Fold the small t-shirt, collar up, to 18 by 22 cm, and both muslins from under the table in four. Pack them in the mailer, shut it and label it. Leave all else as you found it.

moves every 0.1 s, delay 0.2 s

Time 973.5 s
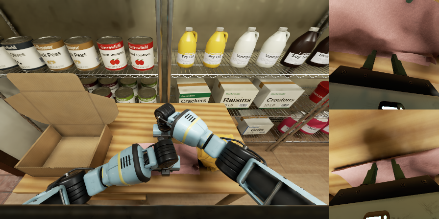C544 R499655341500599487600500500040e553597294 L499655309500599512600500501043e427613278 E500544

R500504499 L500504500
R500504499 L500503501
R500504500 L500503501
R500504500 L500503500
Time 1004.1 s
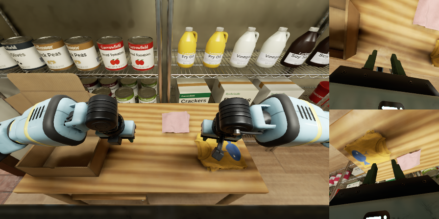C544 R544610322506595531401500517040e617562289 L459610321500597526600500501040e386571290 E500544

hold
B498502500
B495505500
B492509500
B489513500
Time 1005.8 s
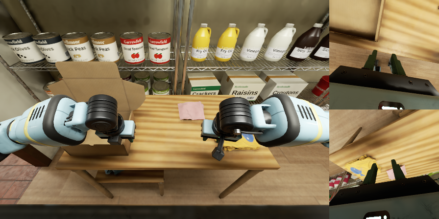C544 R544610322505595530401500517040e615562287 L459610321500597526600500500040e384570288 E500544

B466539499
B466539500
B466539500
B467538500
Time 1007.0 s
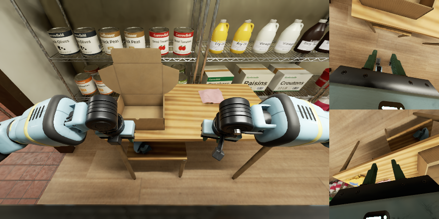C544 R544610322505595530401500517040e616562288 L459610321500597526600500500040e385570289 E500544

B487515500
B490511500
B494508500
B497504500
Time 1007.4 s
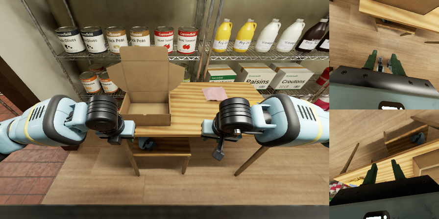C544 R544610322505595531401500517040e616562289 L459610321500597526600500500040e386570289 E500544

hold
hold
L501500500
hold
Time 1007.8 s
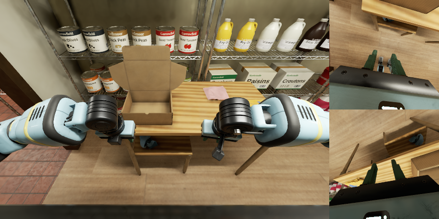C544 R544610322505595530401500517040e617562289 L459610321500597526600500500040e386570290 E500544

hold
hold
hold
hold
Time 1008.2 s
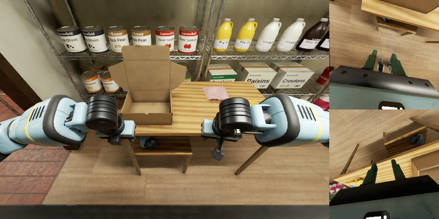C544 R544610322505595530401500517040e617562289 L459610321500597526600500500040e386570290 E500544

R500503500 L500503500
R500508500499500500500e500510503 L500508500499500500500e501513502
R500512499e500517505 L500512499e501522504
R500515499499500500500e501522507 L500515499499500500500e501527506
R500514501e501523508 L500514501e501526507
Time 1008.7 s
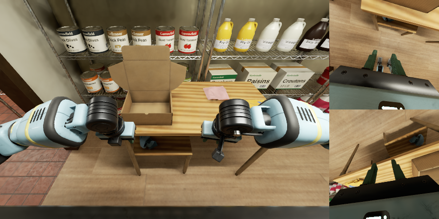C544 R544612319505596529401501517040e617564287 L459612318500597524600500500040e386573288 E500544

R500519500e501528509 L500519500e502531508
R500522500500500500500e500531509 L500521499500500500500e502535508
R500523500e500532508 L500523500e502535507
R500525500e500532507 L500526501e502536505
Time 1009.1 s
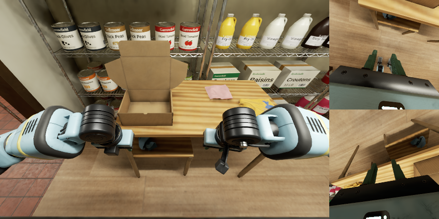C544 R544611311505596529401500517040e617567283 L459611310500597524600500500040e387577283 E500544

R500524500e500530506 L500523501e503533505
R500522500e499528506 L500521500e503531505
R500519500e499527506 L500519500e502529505
R500519500e499527505 L500520500e502528505
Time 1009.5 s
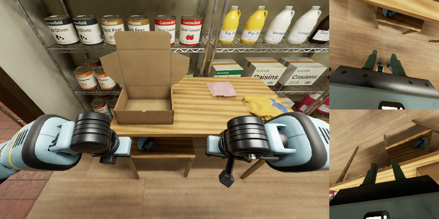C544 R545610304505596529401500517040e617568279 L459610304500597524600500500040e388580278 E500544

R500521500e499527504 L500521500e502528504
R500521500e499525504 L500520500e503528503
R500520500e499524504 L500520500e502526503
R500520500e499524504 L500521500e502526502
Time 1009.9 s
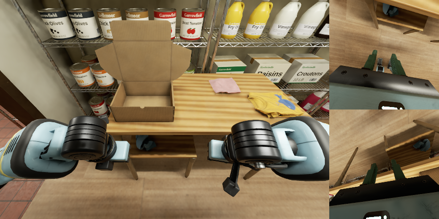C544 R544608300505596529401500517040e617569276 L459608300500597524600500500040e389582276 E500544

R500520500e499524503 L500520500e502526502
R500519501e499523503 L500518500e502524502
R500521500e499523502 L500521500e501524502
R500521500e499523502 L500521501e501524502
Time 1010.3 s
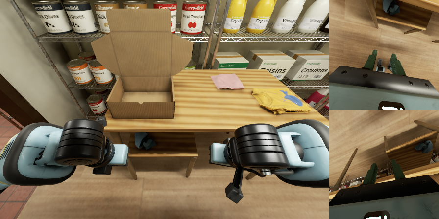C544 R545607297505596529401500517040e617569275 L459607297500597524600500500040e389583274 E500544

R500520500501500500500e499523502 L500520501501500500500e501523502
R500521501e499523502 L500521500e501523502
R500523501e500524502 L500523500e500524501
R500522500e499523502 L500522500e500522502
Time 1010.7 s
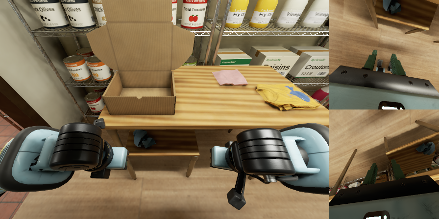C544 R544607295505595530401500517040e617570273 L459606294500597525600500500040e390584272 E500544

R500520500e499523503 L500520500e500520503
R500522500499500500500e499524502 L500521500e500520503
R500524500e500523502 L500521500e500520503
R500524500499500500500e500523502 L500521500e500520504
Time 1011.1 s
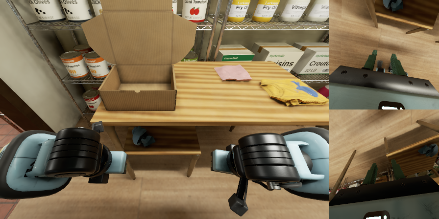C544 R544607292505595529401500517040e617571272 L459606292500597525600500500040e390584271 E500544

R500525500498500500500e500525502 L500521500e499520504
R500526499e500525502 L500521500e499520505
R500527499498500500500e500525503 L500521501e499520505
R500528500497500500500e500526503 L500521501e499520506
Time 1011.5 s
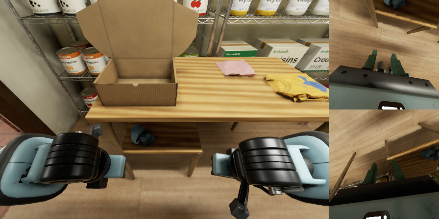C544 R544608290505596527401501517040e617572270 L459606289500597525600500500040e389583270 E500544

R500531500497500500500e500528502 L500523501e499520506
R500530500497500500500e500528503 L500522501e499520506
R500530500e500528503 L500523500499500500500e500521506
R500528501498500500500e500527504 L500524501e500522506
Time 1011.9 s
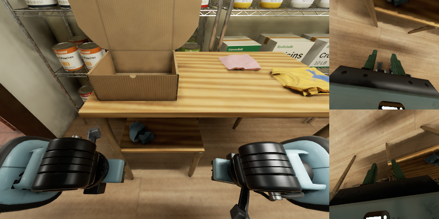C544 R544611286505597523401501517040e617574268 L459605286500597525600500500040e389582269 E500544

R500530500497500500500e500528504 L500528501498500500500e500526504
R500530501497500500500e500528503 L500530501497500500500e500528503
R500530500497500500500e500528503 L500530501497500500500e501528503
R500529500498500500500e500528504 L500529501498500500500e501528503
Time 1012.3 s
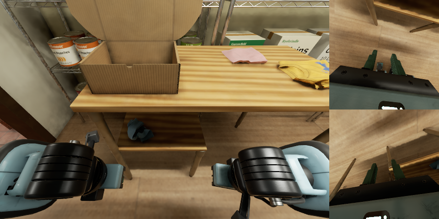C544 R544613283505598519401502517040e617575266 L460606283500597523600500500040e389582267 E500544

R500528501498500500500e500528504 L500528501498500500500e501528504
R500526501498500500500e500527505 L500526501498500500500e501527505
R500522501498500500500e499525507 L500522501498500500500e502525507
R500517500e499520506 L500517501e502520506
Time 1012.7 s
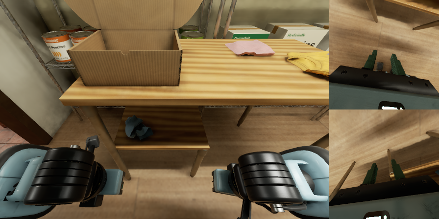C544 R545614279505599516401503517040e617576263 L460607280500598519600500500040e389583265 E500544

R500512500499500500500e500513503 L500512501499500500500e501513503
R500506500e500506501 L500507500e500506500
R500503500
hold
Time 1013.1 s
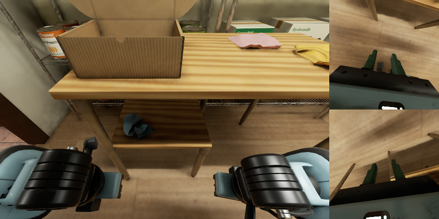C544 R544613277505599515401503516040e616576263 L460606278500598518600500500040e389583265 E500544

hold
E500496
E500479
E500454
E500437
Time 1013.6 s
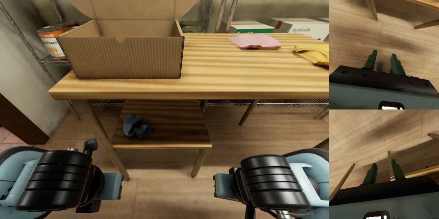C543 R544613277505599515401503516040e616576263 L460607278500598518600500500040e389583264 E500543

E500441
hold
hold
hold
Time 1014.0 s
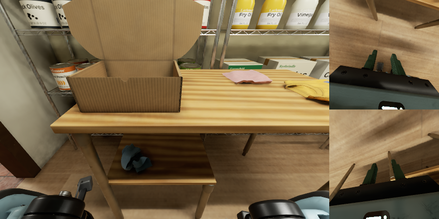C530 R545618275505599515401503517040e616581261 L460612276500598518600500500040e389588263 E500529

hold
hold
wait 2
R497502507502499500500e498495505
R493503514505498500497e496490510
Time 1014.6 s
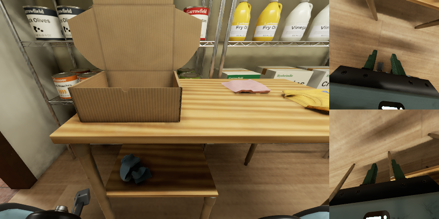C528 R545618275505599515401503517040e616581261 L460612276500598518600500500040e389588263 E500528

R488505521509497499500e493487515
R484506527512496499495e489490516
R482506529512496500500
R481505529512496500500
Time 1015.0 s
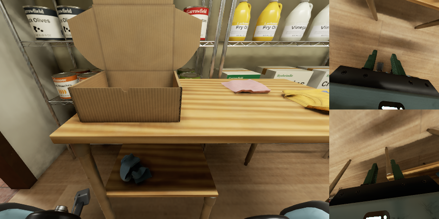C528 R540620283506596527401502513035e613577266 L460612276500598518600500500040e389588263 E500528

R481505528512496500500
R479505527512496500497
R479505527512496500500
R478504526510497500500
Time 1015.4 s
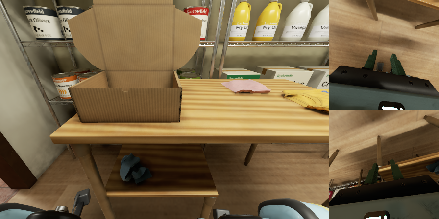C528 R531623295504590543400501507032e606579271 L460612276500598518600500500040e389588263 E500528

R477504525508499500500
R475504524506500500500
R474504523505500500500
R474503522505500500500e474496514
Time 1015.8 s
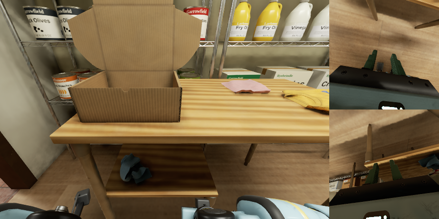C528 R521625306503584554400500505032e597581276 L460612276500598518600500500040e389588263 E500528

R473503522506500500500e473490516
R473503523506499500497
R473504523505500500500
R473504522505500500500
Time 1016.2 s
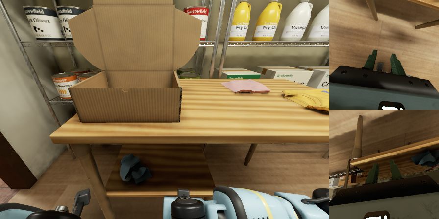C528 R510626316503580561400500505029e585579281 L460612276500598518600500500040e389588263 E500528

R473504522e471491510
R474504522501501500500e471487511
R474503522
R474505521500501500500
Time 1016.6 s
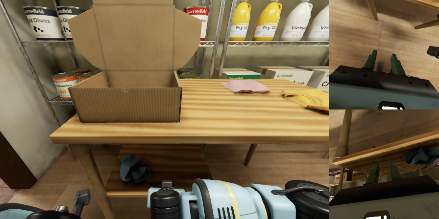C528 R498628326504577564400500506029e573576285 L460612276500598518600500500040e389588263 E500528

R474505521500501500500
R474505520
R479504516500501501500e475494501
R486502512e481490502
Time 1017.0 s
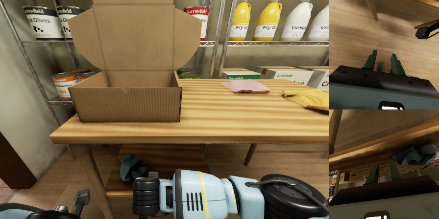C528 R487630335505577564400501507029e559576286 L460612276500598518600500500040e389588263 E500528

R493500507e490492502
R497501502500500500500
hold
R500500499
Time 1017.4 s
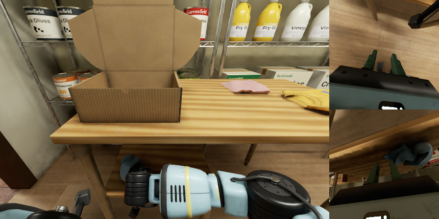C528 R483631338505577564400500508029e554573287 L460613276500598518600500500040e389588262 E500528

hold
R499501502
R497503505499500500500
R495505507498499500500
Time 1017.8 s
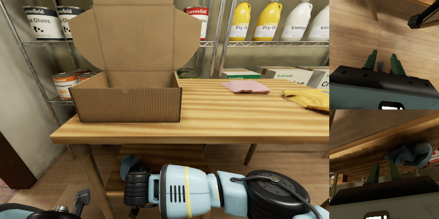C528 R483631339505577564400500508029e554573287 L460612276500598518600500500040e389588262 E500528

R494506509497499500500
R494506510497499501500
R494507509497499501500
R496508509497500500500
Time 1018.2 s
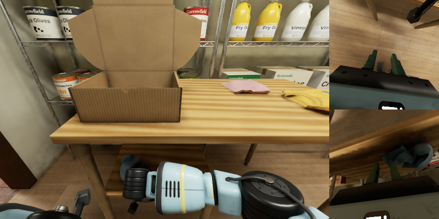C528 R481633342504579561400500507029e550573286 L460612276500598518600500500040e389588262 E500528

R497508509497500500500
R498509509496499500500
R498509509496499500500
R498508507497500501500
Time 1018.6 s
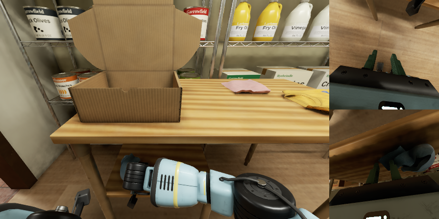C528 R479637346504582557400501506029e546574285 L460612276500598518600500500040e389588262 E500528

R499506505
R499503502499500500497
R500500500500500500496
R500499500500500500510
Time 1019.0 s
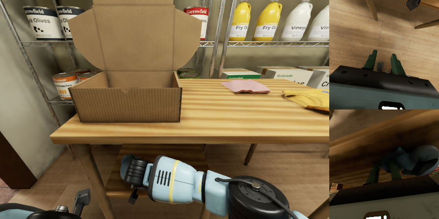C528 R479640348504584554400500506028e543575284 L460612276500598518600500500040e389588262 E500528

R501500501500500500503
hold
R500500500
hold
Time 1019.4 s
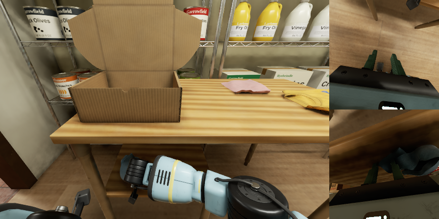C528 R479640348503584554400500506028e543575284 L460612276500598518600500500040e389588262 E500528

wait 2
R500501500
R500502500
R500502500
R500502500
hold
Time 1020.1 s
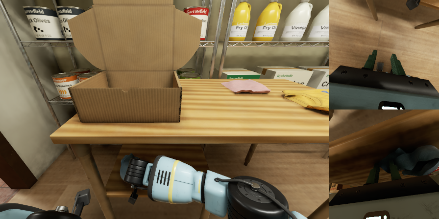C528 R479640348503584554400500506028e543575284 L460612276500598518600500500040e389588262 E500528

R500502500
R500502500
hold
R500502500
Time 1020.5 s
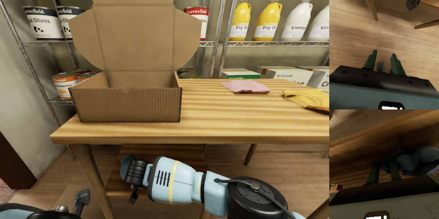C528 R479641348503584554400500506028e543575284 L460612276500598518600500500040e389588262 E500528

hold
R500502500
hold
hold
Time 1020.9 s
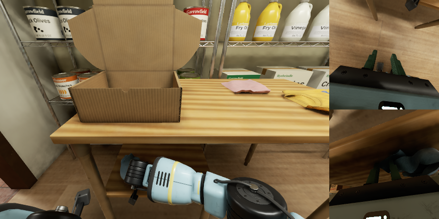C528 R479641348503584554400500506028e543575284 L460612276500598518600500500040e389588262 E500528

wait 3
R501503500
R501503500500500500495
hold
hold
R501504500
R501504500499500499494
hold
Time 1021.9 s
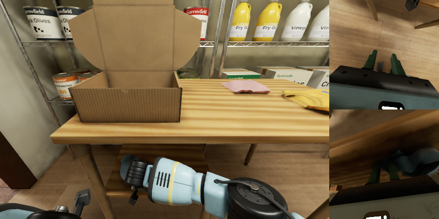C528 R478641348503584555400499506023e543576284 L460612276500598518600500500040e389588263 E500528

hold
hold
R502503500500500499493
hold
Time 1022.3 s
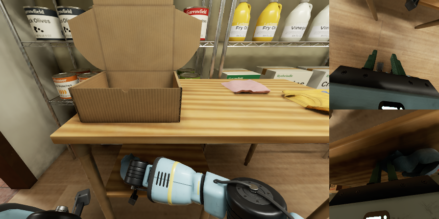C528 R478641348503584555400500506017e543576284 L460612276500598518600500500040e389588263 E500528

R502504500
R502504500499501500500
R502504500499501500497
R502504500499500499497
hold
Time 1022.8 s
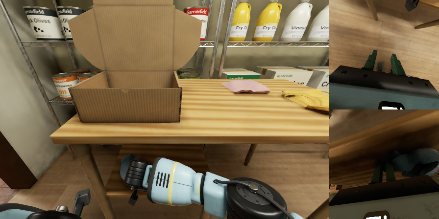C528 R478641348503584555400500506006e543576284 L460612276500598518600500500040e389588263 E500528

hold
R502503500499501500495
hold
R501504500
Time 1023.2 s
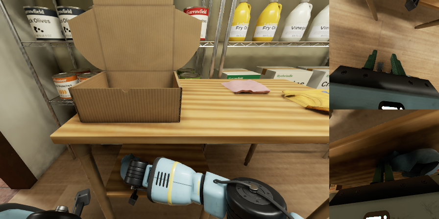C528 R478641348503584555400500506000e543576284 L460612276500598518600500500040e389588263 E500528

hold
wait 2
R501499499500499499500
R502495499500497499518
R501493500500495500500
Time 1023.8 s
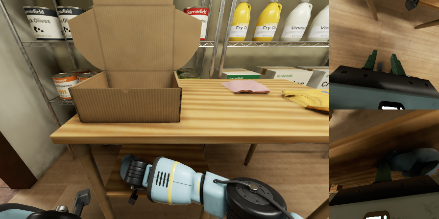C528 R478641348503584554400500506000e543575284 L460612276500598518600500500040e389588262 E500528

R499494500500494500531
R498496502500493500500
R499498505500493500500
R499500506500495500500
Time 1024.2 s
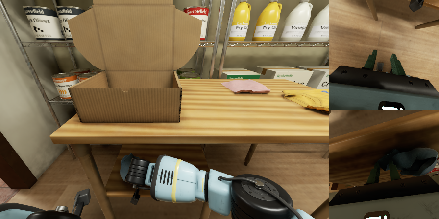C528 R478639348499584554400501497031e546574285 L460612276500598518600500500040e389588262 E500528

R498502505500497500500
R499503504
R500503502
R500502501
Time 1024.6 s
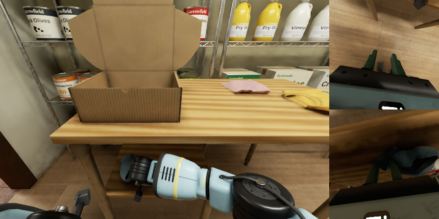C528 R478639350496584554400501492031e546574285 L460612276500598518600500500040e389588262 E500528

hold
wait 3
R500501500
R500502500
R500502500
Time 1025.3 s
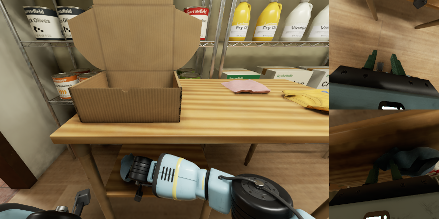C528 R478640351496584554400501492031e545574285 L460612276500598518600500500040e389588262 E500528

R500502500
hold
R500502500
hold
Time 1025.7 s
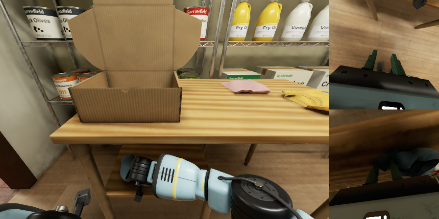C528 R478641351496584554400501492031e545574285 L460612276500598518600500500040e389588262 E500528

R501502500
hold
R500502500
hold
